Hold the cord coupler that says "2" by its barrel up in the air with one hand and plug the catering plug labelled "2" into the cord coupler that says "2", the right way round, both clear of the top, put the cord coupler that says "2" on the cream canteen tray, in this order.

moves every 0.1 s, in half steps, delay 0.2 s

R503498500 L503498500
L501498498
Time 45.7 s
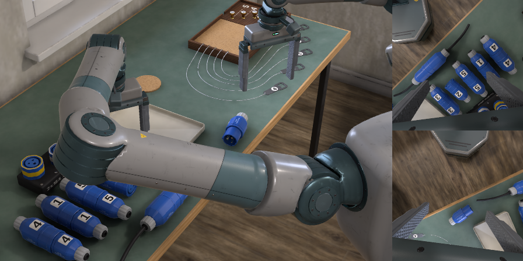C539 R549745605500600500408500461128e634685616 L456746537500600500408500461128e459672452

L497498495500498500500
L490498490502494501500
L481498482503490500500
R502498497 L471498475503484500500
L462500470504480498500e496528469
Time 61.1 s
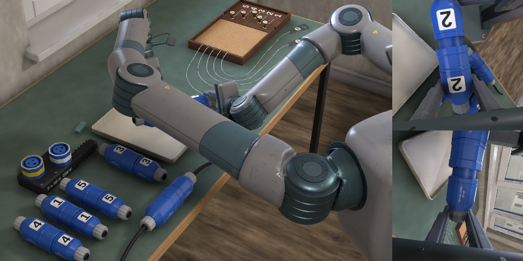C539 R511767614467547582483412543034e600703602 L475769592519588456534453419058e471701536

L458496480
L468498483
L477498487
hold
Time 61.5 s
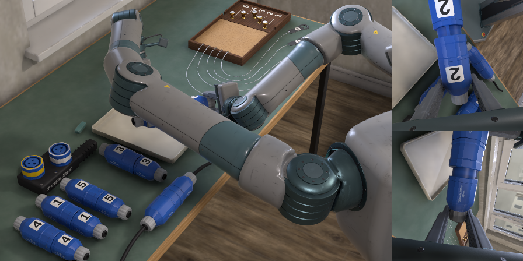C539 R511767614466547581482412543034e600703602 L469769589520588457534453419058e470701534

L500496497500502503460
L504496498502502501460
L504496498500500500460
L506498499500500500490
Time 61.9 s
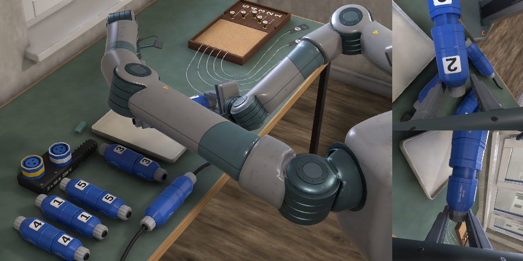C539 R512767615466547582482412543034e600703602 L467769589518588456534453419046e470701534

L506498499500500500490
L506498499500500500490
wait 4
R495496496 L510496500
R489496494 L516496502
R483496489 L523496506
R477494487 L531498509
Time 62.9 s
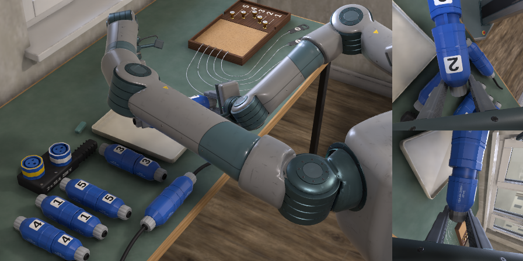C539 R512767615466547582482412543034e601703602 L467769589518588456535453419046e470701534

R471494482 L536498513
R466494479 L542496515
R463494473 L545496517
R461492472 L551496519
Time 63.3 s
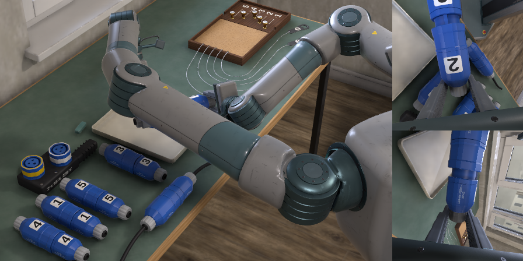C539 R511767615470547583481412543034e599704601 L468769589517588456536453420046e470701534

R463492473 L548496517
R464494474 L543498516
hold
L543496516
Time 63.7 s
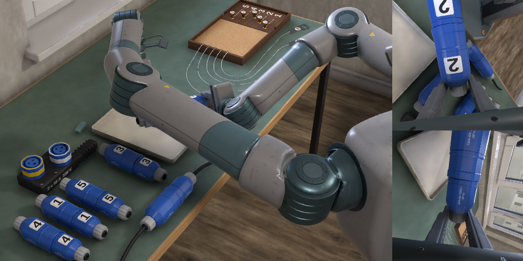C539 R509767615470547583481412543034e597704600 L469769589516588456537453420046e471701535

hold
hold
R485492480 L527496508
R501492486 L510496500
R506492489 L504496498
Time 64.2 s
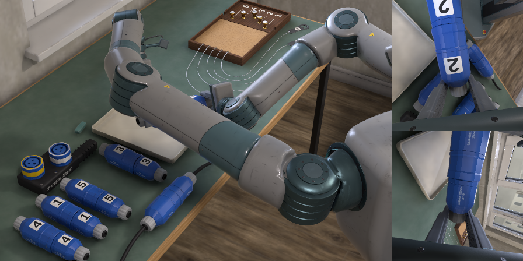C539 R510767615470547583481412543034e597704600 L470769589516588455536453420046e471701535

R508494493 L503496500504502495510
L512498504
R508498499 L527498508e510496516
R507496501 L540498514
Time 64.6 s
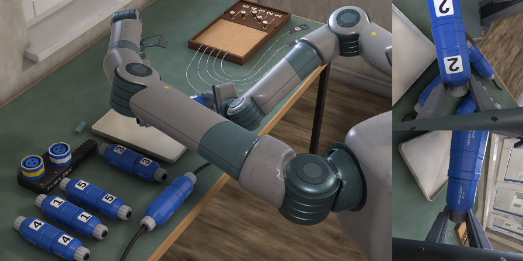C539 R510767614467547582482411543034e599704601 L470769590518588456534453419056e470701535

L548498517
L543498516
L540496514
L531496509
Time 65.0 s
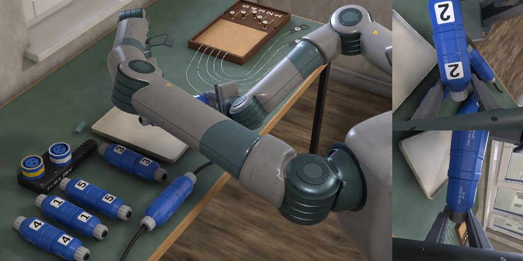C539 R512767615467546582482411543034e600703602 L476769592517588456534453419058e472700537

L518496504500500497460
L507496498500500497460
L498496496500500497490
R502496497 L497496495501500498490
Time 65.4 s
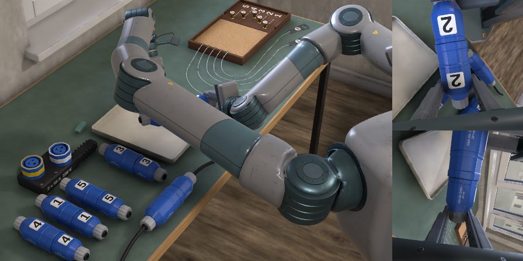C539 R511767614467547582482412543034e600703602 L477769593517588456534453419058e473700538

R507496501 L498496496501500498490
hold
hold
R509498502
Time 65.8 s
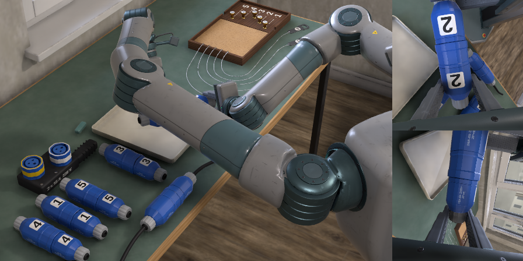C539 R511767614466546582482411543034e600703602 L477769593517588456534453419057e473700537

hold
hold
L498496496
hold
hold
R503496500500500500500
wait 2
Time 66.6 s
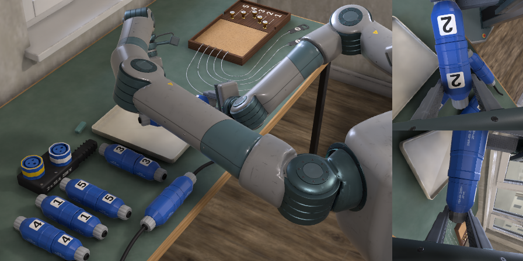C539 R511766614466546582481411543034e600703602 L477769593518588456534453419057e473700537

R504498498
hold
R503496500
hold
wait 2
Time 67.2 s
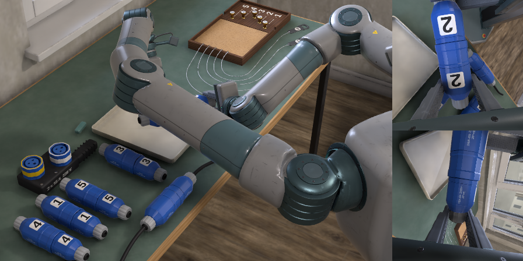C539 R511766614466547582481411543034e600703602 L477769593518588456534453419057e472700537

hold
R506498499500500500532
R507500501499500502500
R509500502
hold
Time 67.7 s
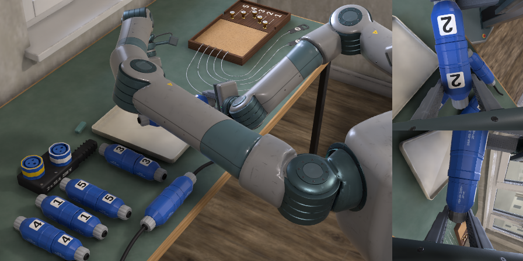C539 R511766614466547582481412543066e600703602 L477769592518588456534453419057e472700537

R509498502499500502500
R516498502 L501496498
R531498509 L500496497
R549496518 L494496498
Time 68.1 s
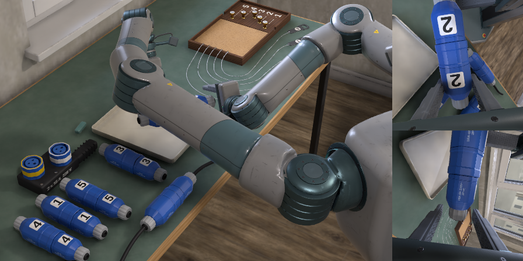C539 R512767615466547581482412543066e601703603 L476769592518588456534453419057e472700537

R561496525 L488498503504504501500
R566496526 L480502515510512500500
R558498523 L474508530516520500500
R545496517 L466514550520528500500
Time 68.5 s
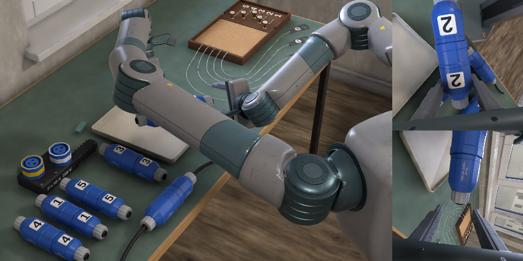C539 R521766618466547581482412543066e609702608 L474769593516589458532454417057e472700537

R531496512 L464518563526534503500
R524496508 L462520572529538502500
R522498507 L462520574530538503500
R521498506 L461518576530540503500e523514528
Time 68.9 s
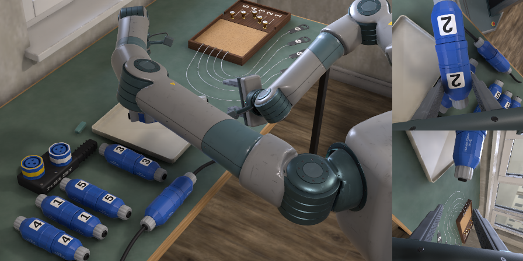C539 R527766621466547581482412543066e614701611 L468773603509594467517466408057e475702540

R521498506 L460518578530540503500e525514527
R519498505 L461518579532540502500e523518526
R519498505 L464522576532538502500e520520526
R519498505 L465526571530536503500
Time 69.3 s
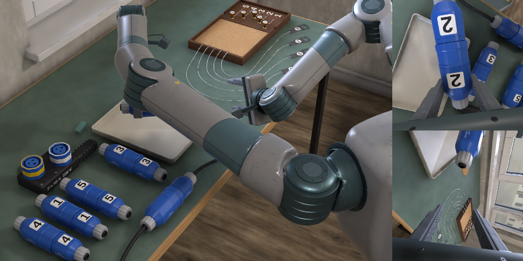C539 R530766622466547581482412543066e616701612 L461777616502598482495482402057e478704544

R516496505 L471536563526532503500
R513496503 L479552550520526503500
R509498502 L487572533514518501500
L493586515
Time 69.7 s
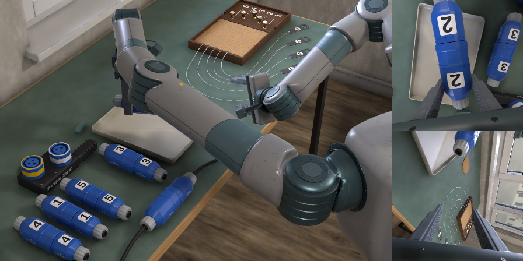C539 R532766623466547581482412543066e619700613 L455783627499600497477497403057e480708547

L499586504
R504498498 L503574500
L505556497
L505538497
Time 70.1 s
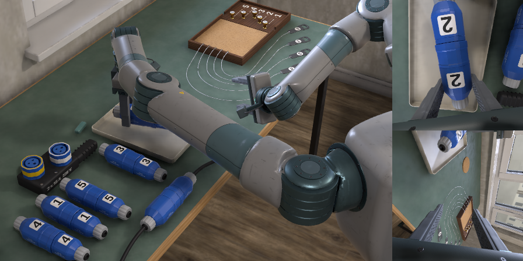C539 R532766623466547581482412543066e619700613 L454798630498600501473500404057e481717548

L504522495
hold
hold
hold
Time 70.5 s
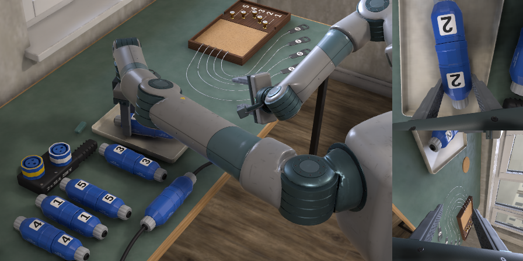C539 R533766623466547581482412543066e619700613 L454803629498600501473500404057e482721548

hold
hold
L505500497500500500516
L505498497
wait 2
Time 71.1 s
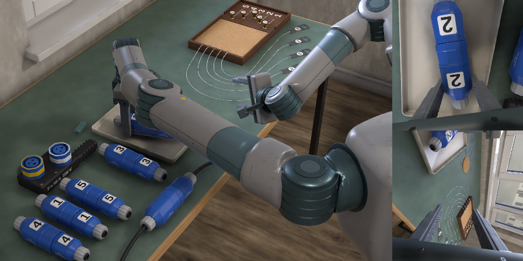C539 R533766623466547581482412543066e619700613 L454803629498600501473501404071e481721548

L502490497
L502482497
L502464497
Re502502501 L502438497e507468508
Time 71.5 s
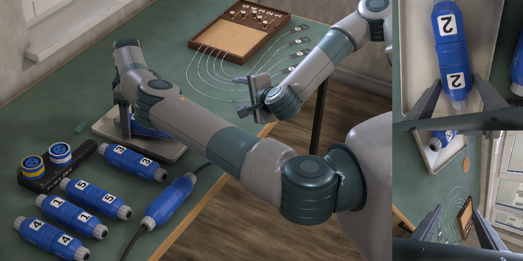C539 R532766623466547581482412543066e619700613 L454802629498600501473500404073e481720548

L504412498
L504390498
L504382495
L502392497
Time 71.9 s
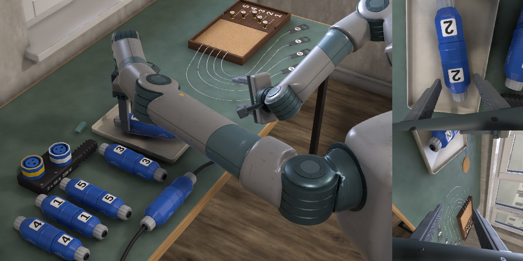C539 R533766623466547581482412543066e619700613 L454790630498600501473501404073e480713547

L502414497
L502448497
hold
hold
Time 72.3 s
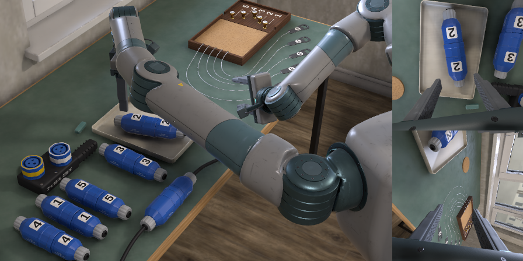C539 R533766623466547581482412543066e619700613 L454775630498600501473501404073e480705547

hold
hold
hold
hold
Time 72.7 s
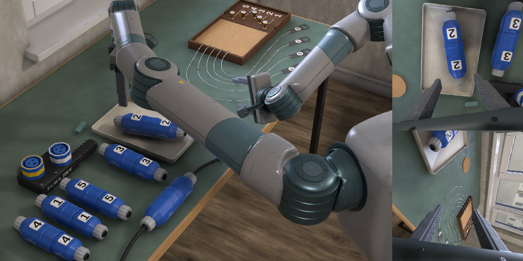C539 R532766623466547581482412543066e619700613 L454775629499600501473501404073e480705547

hold
hold
hold
hold
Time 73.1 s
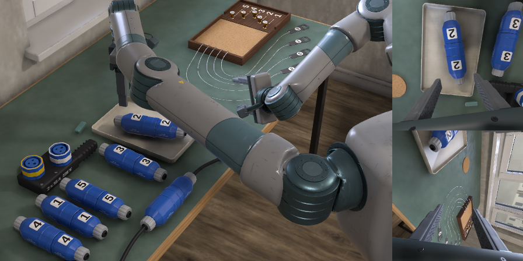C539 R532766623466547581482412543066e619700613 L454775629498600501473500404073e480705547

hold
